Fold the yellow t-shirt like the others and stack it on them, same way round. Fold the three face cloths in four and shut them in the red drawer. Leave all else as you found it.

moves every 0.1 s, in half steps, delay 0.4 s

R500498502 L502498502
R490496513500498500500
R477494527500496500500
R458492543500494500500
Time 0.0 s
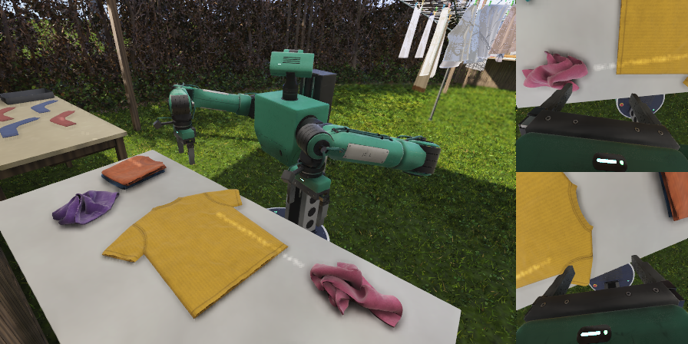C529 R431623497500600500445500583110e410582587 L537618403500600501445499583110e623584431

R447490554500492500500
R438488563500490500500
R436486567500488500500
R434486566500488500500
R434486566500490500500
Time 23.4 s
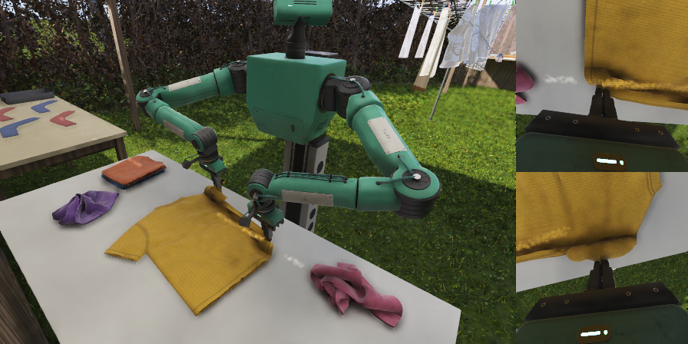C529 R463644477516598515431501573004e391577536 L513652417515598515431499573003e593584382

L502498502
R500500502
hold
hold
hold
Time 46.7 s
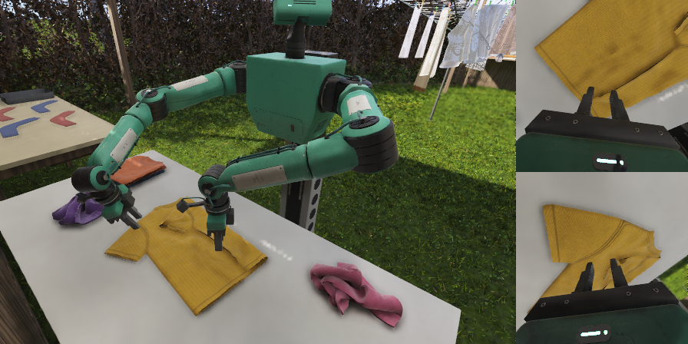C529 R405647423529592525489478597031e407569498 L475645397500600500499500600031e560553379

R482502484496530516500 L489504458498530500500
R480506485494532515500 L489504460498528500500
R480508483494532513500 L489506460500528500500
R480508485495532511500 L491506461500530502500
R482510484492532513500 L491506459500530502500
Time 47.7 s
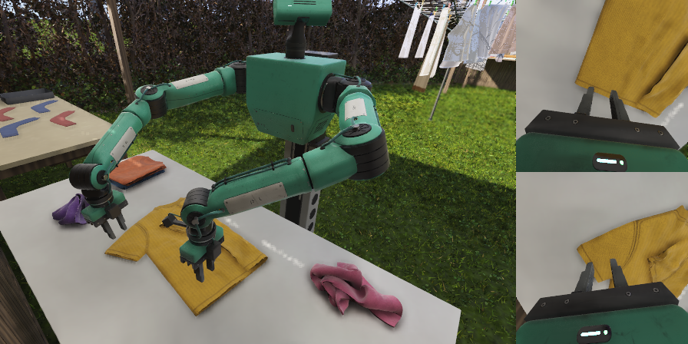C529 R392650412508600505553491584031e407566497 L469647371500600500556500583031e556558381

R493504495495516505500 L496502483498514500500
L497498490500508502500
R500498502500502502500 L500498498
hold
hold
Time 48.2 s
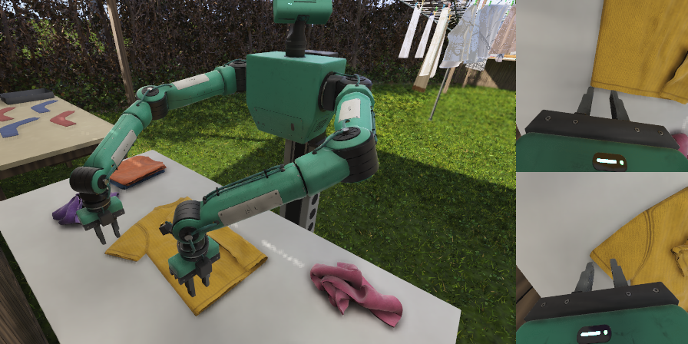C529 R388652409500600500571500571031e408566495 L467649363500600500571500570031e553560382

hold
hold
hold
R503496504
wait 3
R502506504 L502508502
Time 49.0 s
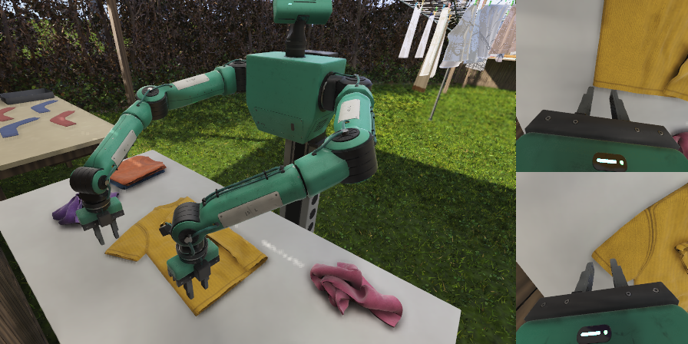C529 R388652408499600500572501569031e408566495 L466649362500600500573500569031e552560382

R502514504 L502518502
R502522504 L502528504
R502526504500502498500 L503536504
R501528506 L503540504498500498500
R501528508 L503536504
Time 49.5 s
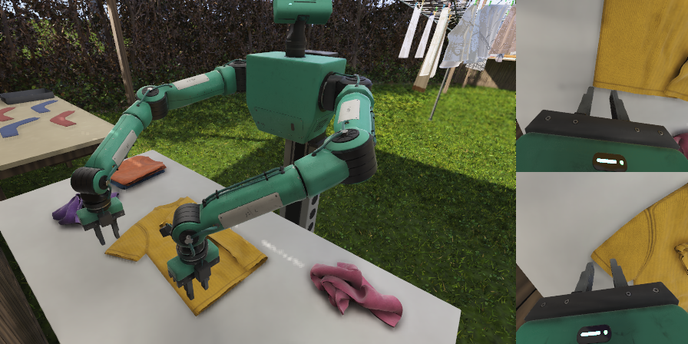C529 R388653409499600500572501569031e408566495 L466650362500600500573500569031e552561382

R501522506 L503530506
R502514504 L502520504
R503506504 L502508502
hold
hold
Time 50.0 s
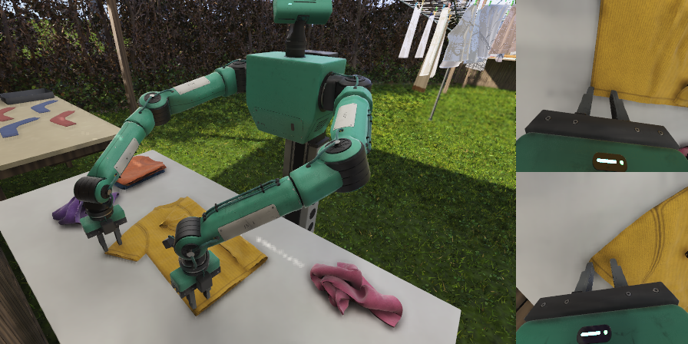C529 R388661409500600500573500569031e410571494 L467661362501600500573500569031e550567383

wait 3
R502498502 L502500502
R502502502 L502502502
R502504502 L502504502
R502504502 L500504502
R502504504 L500502502
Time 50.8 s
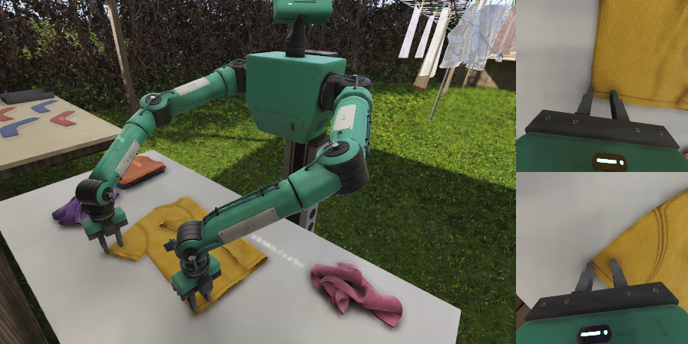C529 R388663410500600500573500569031e410573494 L467663363500600500573500569031e550568384

L500502502
L502504500
L502504500
L502504502
R502504504500500500490 L502504502500500500490
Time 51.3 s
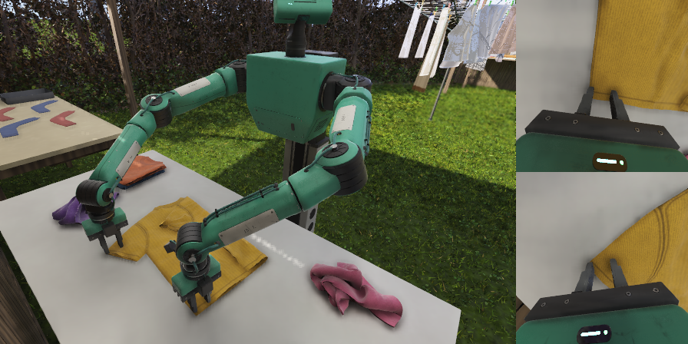C529 R388663410500600500573500569031e411573494 L467664363500600499573500569031e550569384

R503504504 L503504504500500500490
R507504509500500500490 L507504507500500500490
R509504511500500500490 L507504507500500500492
R509504511500500500494 L509504509500500500490
R509504509500500500494 L509504509500500500493
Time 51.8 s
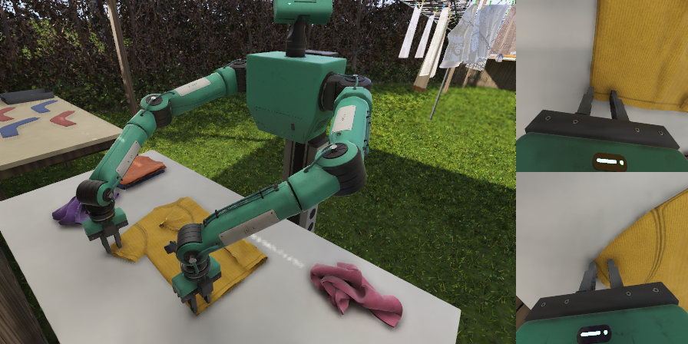C529 R388663410500600500573500569022e411573494 L467664363500600500573500569022e549570384

R509504509 L509504509500500500495
R507504509502500498495
hold
hold
L504504502500500500490
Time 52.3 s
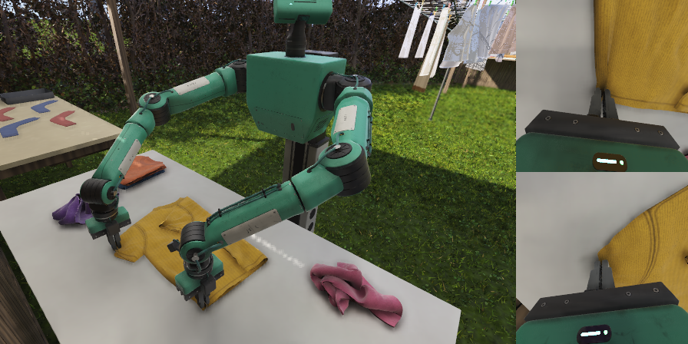C529 R390663411500600499573501568003e409572496 L469664364500600499573500569005e551570383

hold
hold
R509490511498498504500 L505498505498500502500
R518476518495498505500 L507492507495500505500
R521464523495500505500 L507484507493498507500
R523458525493502507500 L507480509491500509500
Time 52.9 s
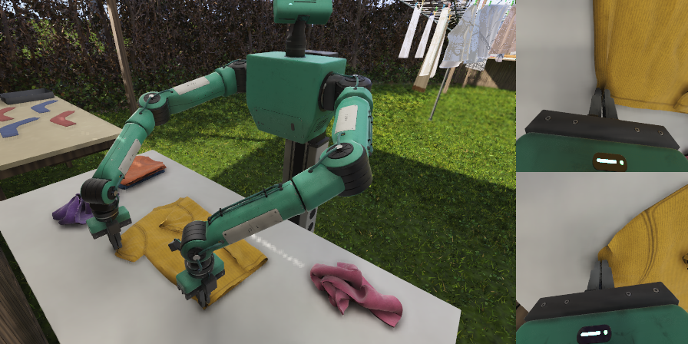C529 R390663412500600500573500568002e408572497 L469664365500600499573500569004e552569383

R527454527493500507500 L509480509491500511500
R529454528493500507500 L509478509491500511500
R529452528491500509500 L509478507489500511500
R531450530491500509500 L509478511489500511500
R534450532491500511500 L509478511488500513500
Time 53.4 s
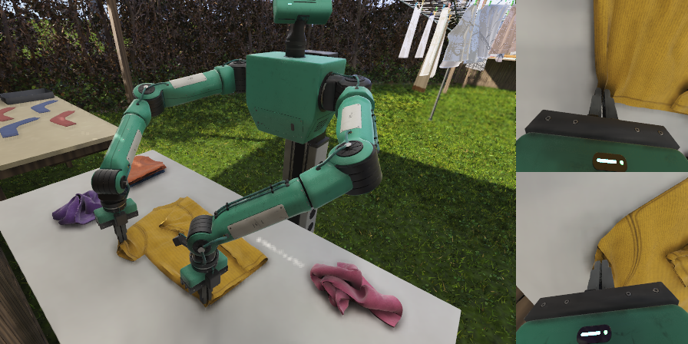C529 R394657416495600495573507568002e401564504 L470662366495600494572507569004e557567381

R536452535491500511500 L509478511488500515500e523486495
R536454535489500511500 L511480511488500515500e525486495
R536456537489500511500 L511482511486500514500
R538462537491500511500 L511486511486500514500
R538468537490500513500 L511488509486500514500
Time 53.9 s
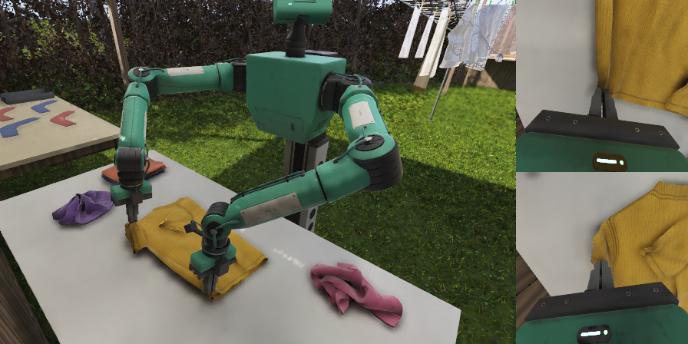C529 R402644423486598487571519567002e395552515 L472656368484597484570522567004e566562379

R538490537488500513500e496486514 L511494509486500514500
R538510537488500513500 L511498511486500514500
R538522537488500513500 L511502511486500514500
R538528537488500513500 L511504511486500514500
R536532535489500511500 L511506511486500514500
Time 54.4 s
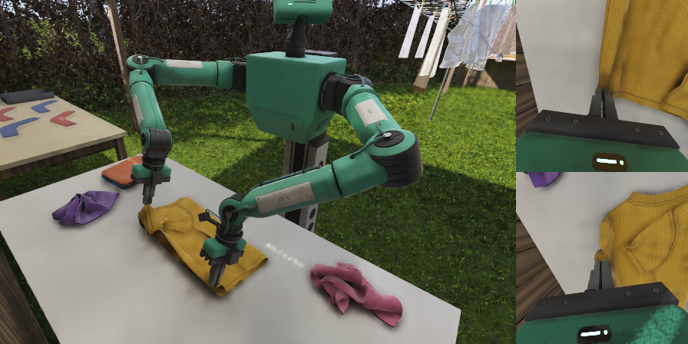C529 R413633433475594477568534565002e391544524 L475652371471592472566540563004e574560378

R534534532491500511500 L511508511486500512500
R534536532491500511500 L509510509486500512500
R532538532491500511500 L509512507488500513500
R531538530491500509500 L509512509489500511500
R529536528491500509500e508536483 L507510509489500511500
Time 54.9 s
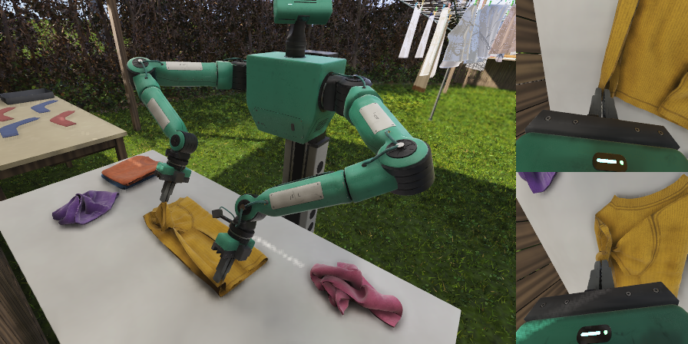C529 R423639442465587466563549560002e391548526 L478653373459583461559556557004e582565378

R525532525491500509500e508538487 L507510509491500511500
R523530523493500507500e507540491 L507510507491500509500
R522528521493500507500e510536487 L505508507491500507500
R518524518495500507500 L505506507493500507500
R511514511
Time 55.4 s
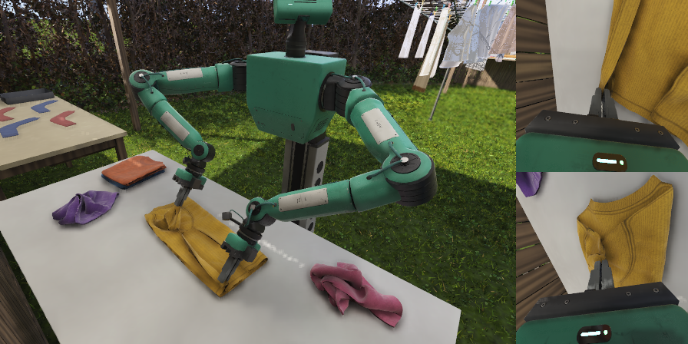C529 R431650450457580459558560555002e392559523 L480657375450573453553569550004e587573379

R503504504 L502500502
hold
hold
hold
hold
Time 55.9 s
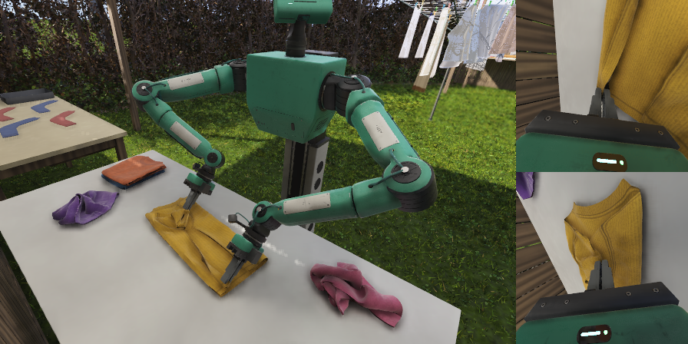C529 R436657455452575455554566552002e394567520 L481659377446566448548575546004e589578381

hold
hold
R500500502
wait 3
R506492503498500500500 L504494502498500502500
R513488506 L505492505496502503500
R517490510498500500500 L509494507
R516496514 L511498509498500504500
R516500516 L511500511496500503500
R516502516 L509500511496500503500
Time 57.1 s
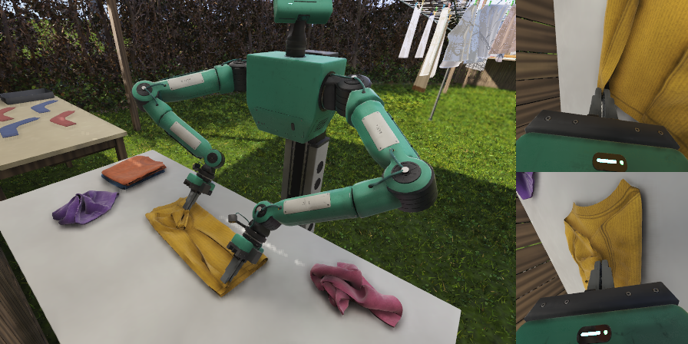C529 R436656455452575455555566552002e394567520 L481659377446566448548575546004e590578381

R514504514 L507500509
R511506511 L507502507
hold
hold
hold
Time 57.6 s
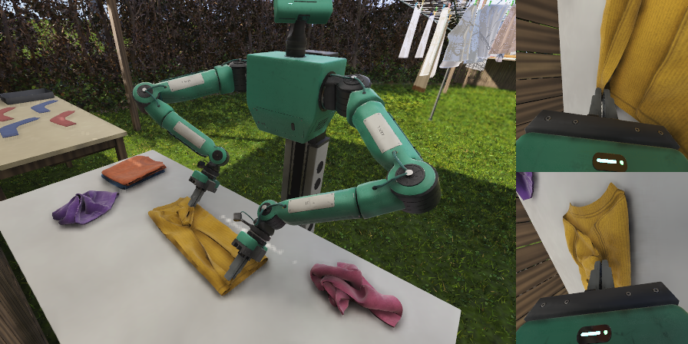C529 R441656458452575454555566551002e394569520 L484659379443562446546578543004e593580382

hold
hold
R500498502500500500516 L500498502500500500514
hold
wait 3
L502496502
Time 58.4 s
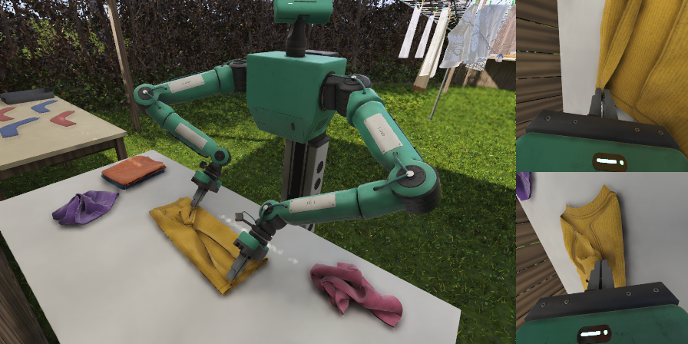C529 R442657460452575454555566552005e395571519 L484659380443562446545578543004e593580382

R502498504 L502496504
R505496507 L505494507
R509490511502500500500 L509492511
R516482516504500497500 L516488516502500498500
R518476518507500493515 L521482525505500493515
R515464522512500487500 L522470533512500487500
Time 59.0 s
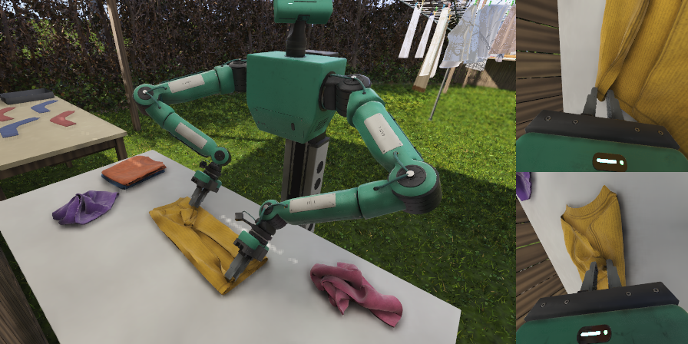C529 R442656460452575454555566551018e395571519 L485659380443562446545578543018e594580382

R509456525518500482500 L516458538518500482500
R501450524523500477500 L505448543523498477500
R493446523523500475500e478428548 L494444546525500473500e460442485
R485446524525500473500 L483442544525500473500e447440486
R483454522523500477500 L480448536521500476500e447448490
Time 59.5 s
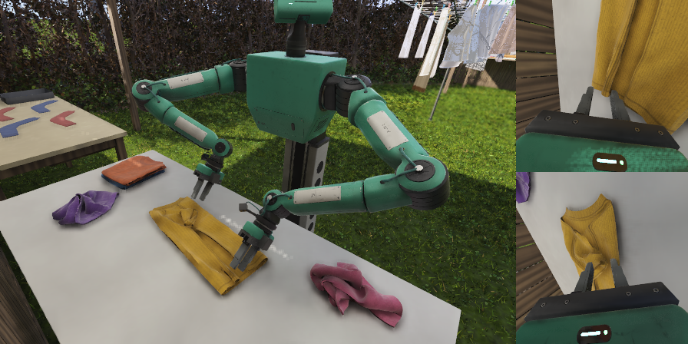C529 R446650464458582461559557557033e393567521 L489654386448570451551572548033e596576381

R490474513512500487500 L487470521512500485500
R497492506502500496500
hold
hold
hold
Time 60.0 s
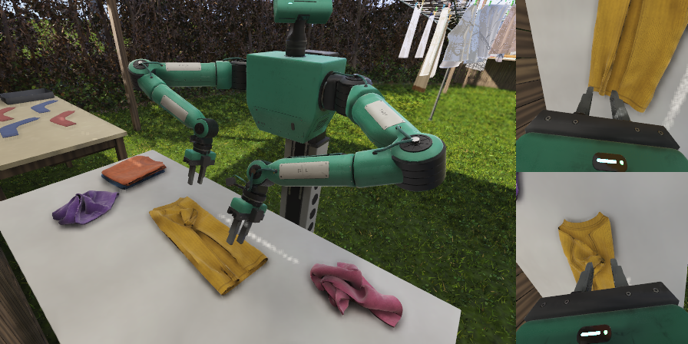C529 R443637470478595479569530566033e388550534 L487640396466588467564548560033e587562378

hold
B503503493
R502498500 B509508477
B517514460
B522518450
B522518449
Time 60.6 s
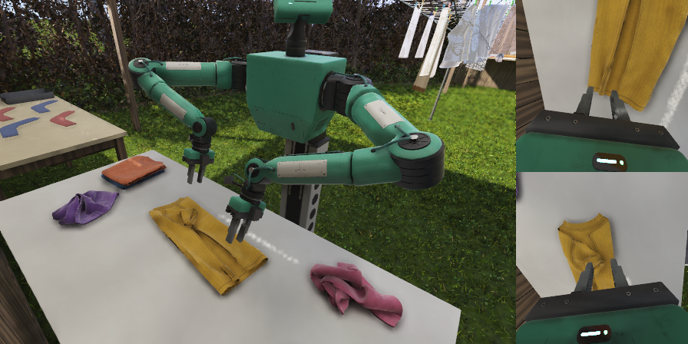C529 R443637470479596480569530566033e388549536 L487640396467589468564546561033e585561378

B518515457
B511510472
hold
hold
hold
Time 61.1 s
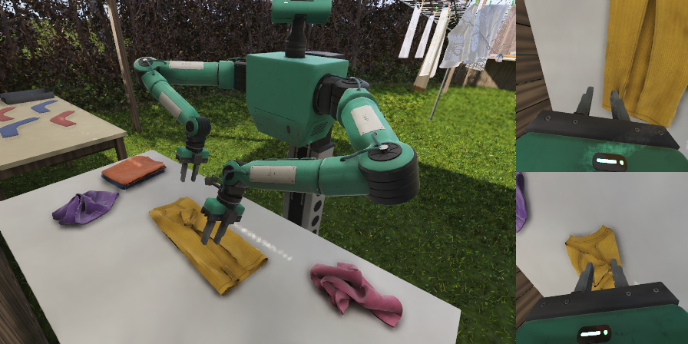C529 R435637474476596483578529555033e390549547 L467640394462589473573546551033e562561362

hold
hold
L500500500
hold
hold
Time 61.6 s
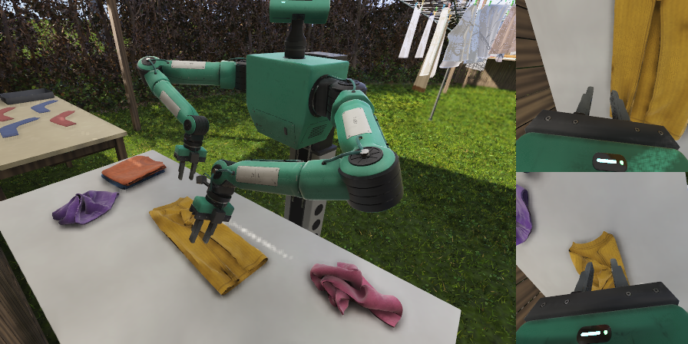C529 R433636476475595484581530551033e391549551 L461639395461588475575547547033e554561357

R502500502498506498497 L493498511503506494497
R500504502497514496500 L483498522505514489497
R500506504495520493500 L474498531506520485500
R502506504493524493500 L470498535508522481500
R502506504493528493500 L465498540509524479500
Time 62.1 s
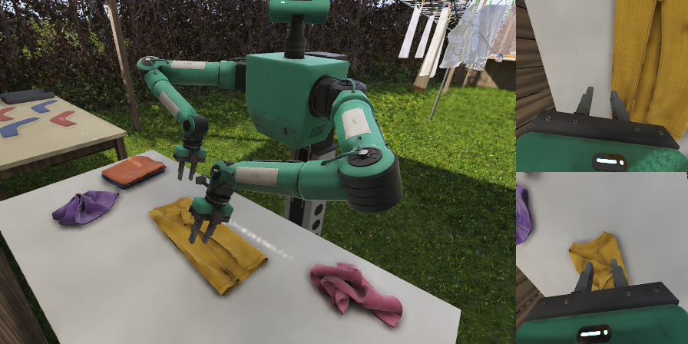C529 R432637476475596484581530551033e391549551 L461640395461589475575546547033e554561357

R502506504493528491500 L465498542509526479500
R500506502493528491500 L467496542511528479500
R502506502493530493500 L467496542511528479500
R503506504493530493500 L467496540511526479500
R502506504491528491500 L467496540511526477500
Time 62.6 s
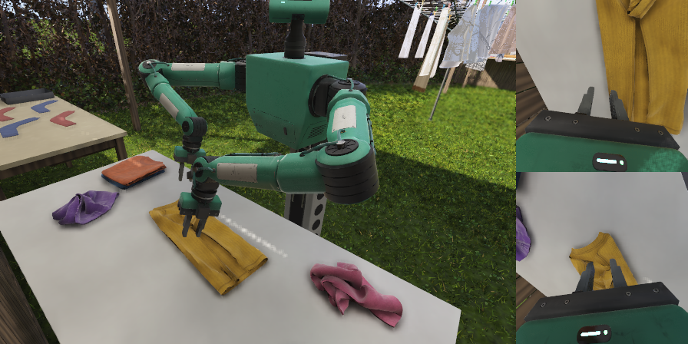C529 R432638477478596484591527533030e391553554 L453640403472595487589531535030e542558360

R500506502491528491500 L467496540509526477500
R502508502493528491500 L467496540509526479500
R502508502493528491500e501512510 L469494541511528479500
R502506502493528493500e501510512 L469496539511528479500e432510544
R502506502493528493500 L465500540508528483500
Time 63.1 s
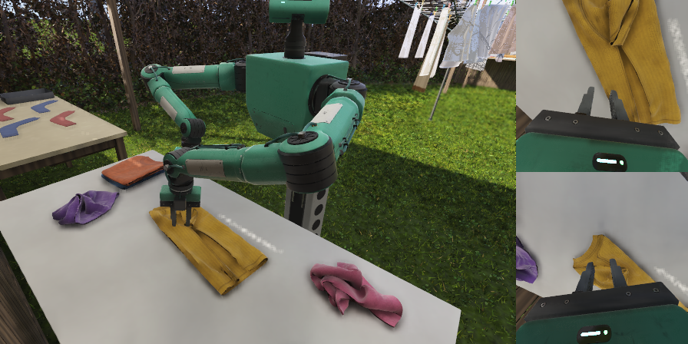C529 R432641477481597483598520504030e391558558 L444639414492600502599508512030e525557367

R502508502493530493500 L462502544508528487500
R504512502495530493500 L460514550509532493500
R502512500495530493500 L456520551508534501500
R502514500495530493500 L453524553508534503500e451528558
R502514500495530495500 L453526553510534503500e450526562
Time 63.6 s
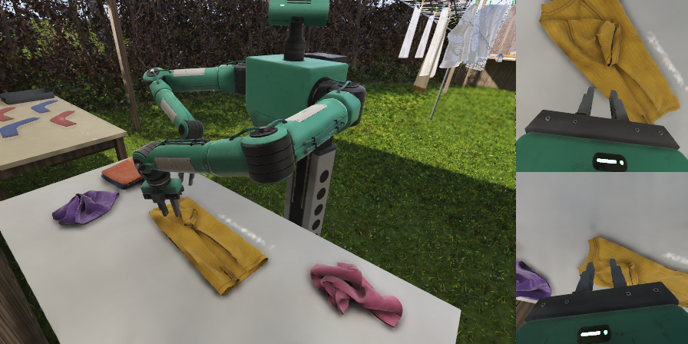C529 R432643478484597481597511476030e392562562 L434639425513599510598489485030e507559378

R502516500495530495500 L453524555509536505500e450524566
R502516500497528494500e502514500 L453524553507534505500
R502512500497526496500e502512498 L456522547507532505500
R504510500497524496500e502512500 L463520542506528503500
R504510500497520496500 L472514533506522503500
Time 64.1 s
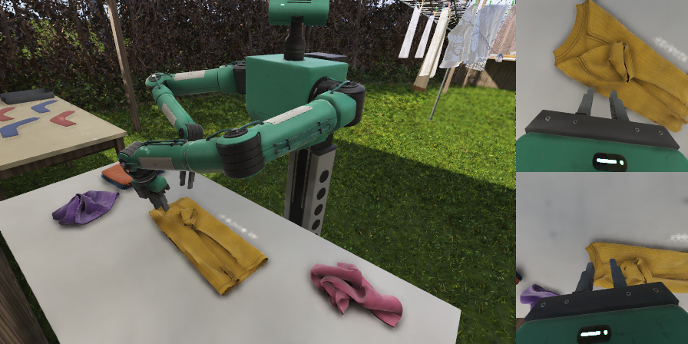C529 R432647478484597480586503449030e393568564 L421644440519597513588489454030e492567394

R502506500496514498500 L479508526504516502500
R502502500498508500500 L490506513502508502500
L500500504
R504498498
hold
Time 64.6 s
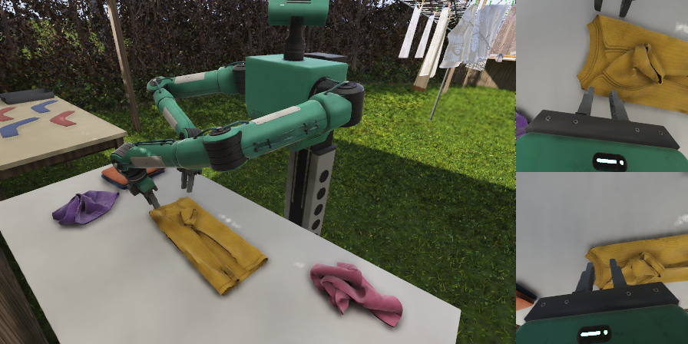C529 R432651478485597480571497430030e393572565 L409650453521597514571495430030e482573412

hold
hold
hold
R504498498
hold
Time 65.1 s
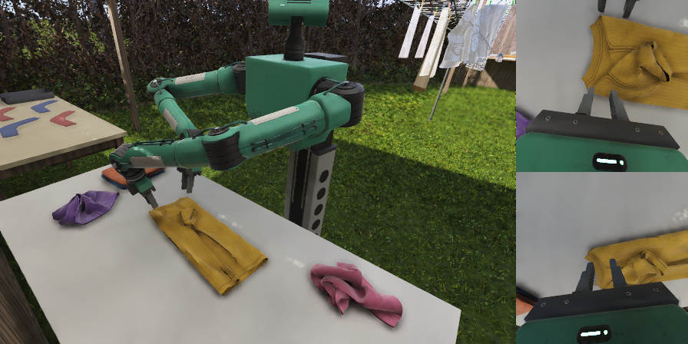C529 R432652478484597480569496427030e394573565 L408651454521597514569496428030e481574414

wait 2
R500506500 L504504500
R500514500 L506512503500502500500
R498520498 L503522504
R496524498 L503526506
R498528498 L503528506
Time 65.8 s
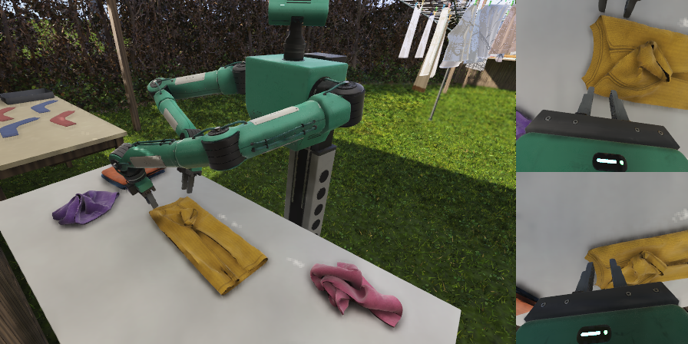C529 R432652478484597480569496427030e394573565 L408652454521597514569496428030e481574414

R498528498 L503528504
R498520500502500498500 L503522504
R500514500 L504514502
R502506498500500500500 L504504500
L504500500
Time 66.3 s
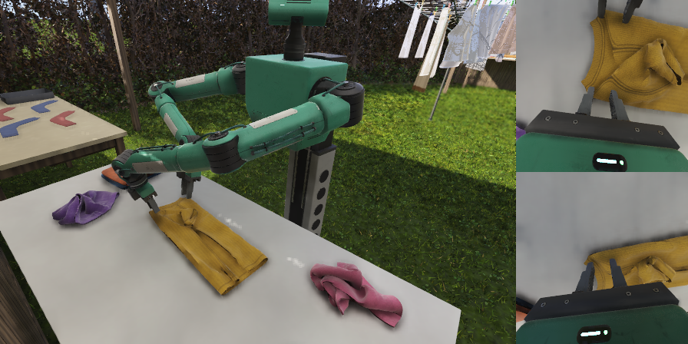C529 R431659477484597480569496427030e394576564 L408658456521597514568496427030e481577417

hold
R502498500
hold
R502500500 L504500500
R502502498 L504502500
R502504498 L504504500
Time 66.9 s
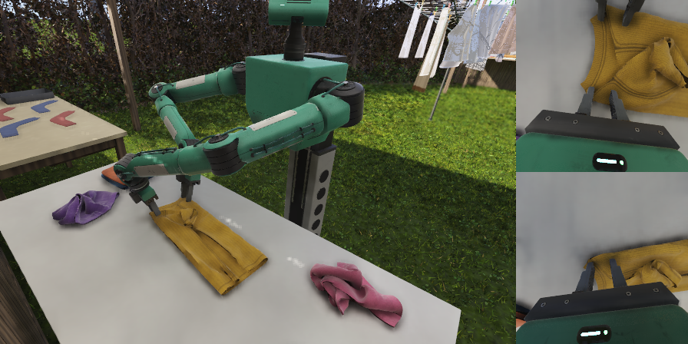C529 R430662477485597481569496427030e395578564 L408661456521597514568496427030e481580419

L504504500
R502502500 L504504500
R500504498 L504504500
R500504498 L504504500
R502504500 L504504500
hold
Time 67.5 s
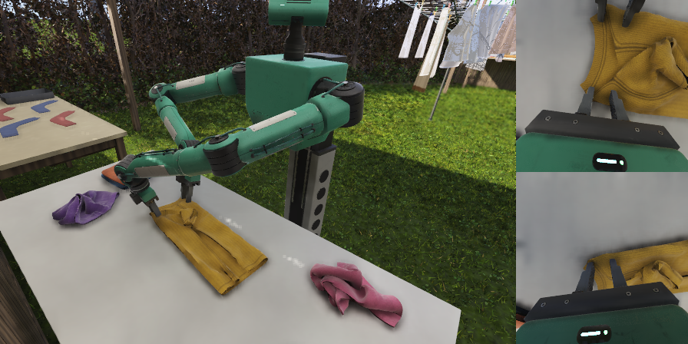C529 R430662477485597481569496427030e395578564 L408663456521597514568496427030e481581419

R502504498500500500490 L506502501500500500490
R504504497500500500490 L508504497500500500490
R507502495500500500490 L509504495500500500490
R507504495502500502493 L509502491500500500493
R507504493502500502491 L511502491500500500491
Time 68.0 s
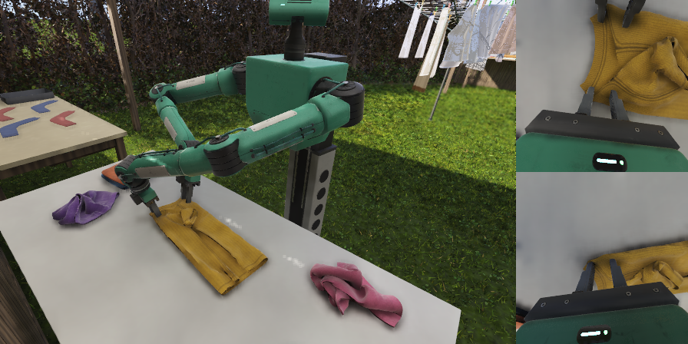C529 R430663477485597480569496427029e395579564 L408663457520597514568496427027e481581419

R509504493500500500493 L511502491500500500493
R509504495500500500495 L511502493
R506504497 L509502495
hold
L504504498
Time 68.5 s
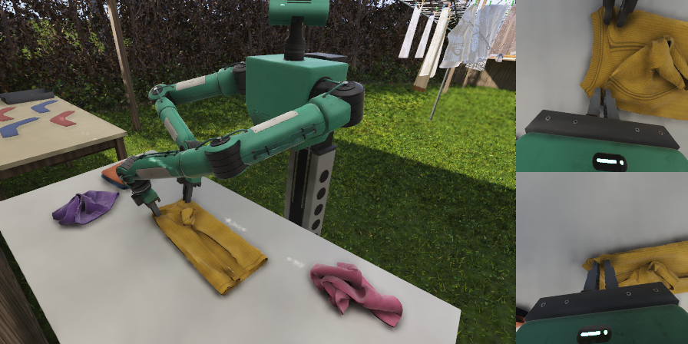C529 R431663475485597480569496428006e395579562 L410663455520597514568497427005e482581417

R504504500500500498490
hold
hold
hold
R511488493504502502500 L511488489502500500500
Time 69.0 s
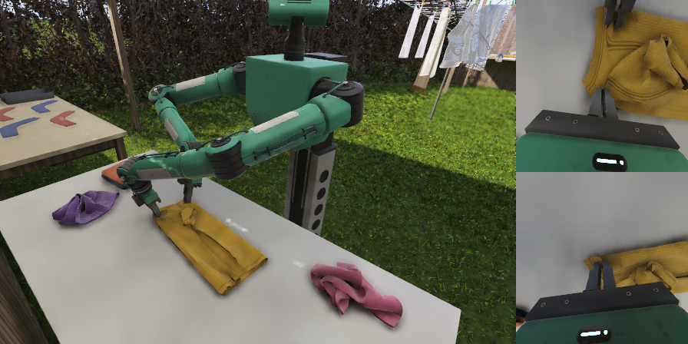C529 R432663475485597480569496428005e395580561 L410663455520597514568497427005e483581415

R518474484505502505500 L520474482504500502500
R523464477505500505500 L523462477505500505495
R525458477505500505500 L525456477505500507500
R525456477507500507500 L525454477505500507500
R525454475507500507500e497480439 L527452475507500507500e526476449
R528452471507500507500 L528450471507500507500
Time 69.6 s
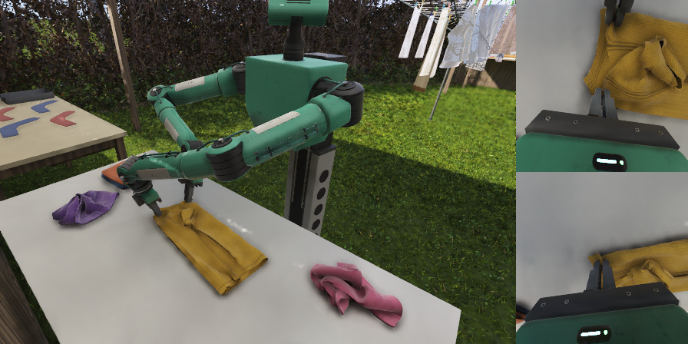C529 R433660473483597482569498427004e395580557 L412661453519597516569498427004e485580410

R530450469507500507500 L530450469507500507500
R532450470509500509500 L532448470509500507500
R532448468509500509500 L534446468509500507500
R534448466509500509500 L534446466509500507500
R537446464509500509500 L535446464509500507500e550480452
